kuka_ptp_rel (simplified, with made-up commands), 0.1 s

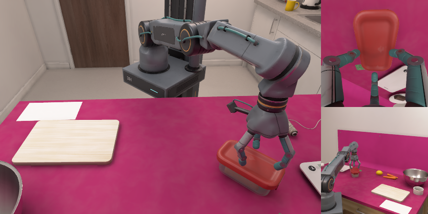R joints -66 71 18 -32 104 -116, 353 659 98, 4 9 -99, -86 50 1, 77, tips 0 -46 146, 40 23 147, -40 23 146. Torso joints 542. Camera 820 740 541, -60 -55 -58, -67 74 0

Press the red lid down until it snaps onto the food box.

PTP_REL {A1 -0.01, A2 -0.37, A3 1.66, A4 0.74, A5 -1.67, A6 0.40}
GRIP(76.9)
